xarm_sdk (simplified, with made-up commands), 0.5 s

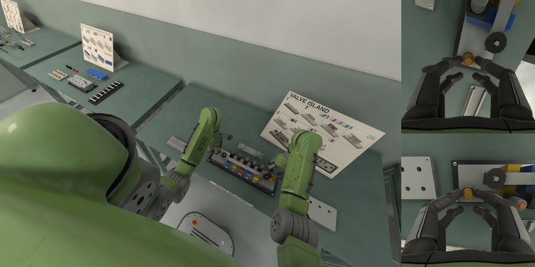R 500 -149 68, -18 0 -98, -3 100 0, 20, tips 19 -18 147, 18 18 146, -18 17 146, -18 -18 147. L 477 170 68, 4 -17 -98, -97 -24 0, 20, tips 19 18 146, 18 -18 147, -18 -17 146, -18 17 146. Base. Camera 96 38 784, 49 30 -82, 52 -86 0
right.set_servo_cartesian([500.2, -148.6, 68.0, 179.8, -10.2, -178.5])
right.set_gripper_position(132)
right.move_thumb(19.0, -17.5, 146.8)
right.move_index(18.4, 18.1, 146.3)
right.move_middle(-18.4, 17.4, 146.4)
right.move_ring(-18.4, -17.6, 146.8)
left.set_servo_cartesian([477.4, 169.7, 67.5, -180.0, -10.0, -76.1])
left.set_gripper_position(138)
left.move_thumb(18.8, 18.2, 146.2)
left.move_index(18.4, -18.3, 146.9)
left.move_middle(-18.4, -17.0, 146.2)
left.move_ring(-18.4, 17.2, 146.1)
base.move(0.0, 0.0, 0.0)

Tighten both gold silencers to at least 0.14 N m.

right.set_servo_cartesian([500.8, -146.1, 68.4, 179.9, -10.3, -170.3])
right.set_gripper_position(131)
right.move_thumb(19.0, -16.8, 146.8)
right.move_index(18.4, 18.2, 146.3)
right.move_middle(-18.4, 17.4, 146.6)
right.move_ring(-18.4, -17.8, 146.9)
left.set_servo_cartesian([475.5, 168.1, 67.2, -180.0, -10.1, -68.6])
left.set_gripper_position(137)
left.move_thumb(18.8, 18.3, 146.2)
left.move_index(18.4, -17.8, 146.5)
left.move_middle(-18.4, -17.8, 146.5)
left.move_ring(-18.4, 17.7, 146.2)
